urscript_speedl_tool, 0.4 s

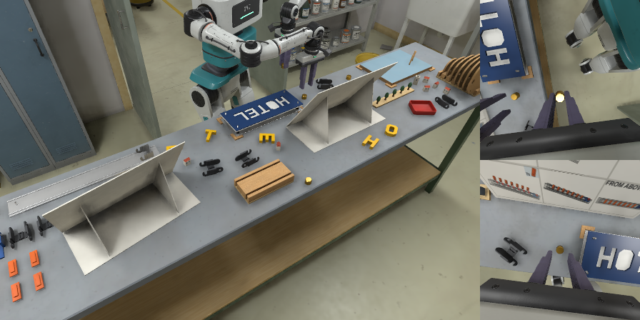R 307 861 1342, 0 100 0, -85 0 -52, 40. L 213 832 1481, 0 100 0, -52 0 86, 24. Base. Camera 940, 0 71 70, 100 1 0

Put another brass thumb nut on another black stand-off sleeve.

speedl(in_tool([-0.001, -0.001, 0.092, 0.00, 0.00, 0.00]), a=5) # right
rq_move(175) # right
speedl(in_tool([0.000, 0.000, 0.000, 0.00, 0.00, 0.00]), a=5) # left
rq_move(230) # left
set_base([0.000, 0.000, 0.000])
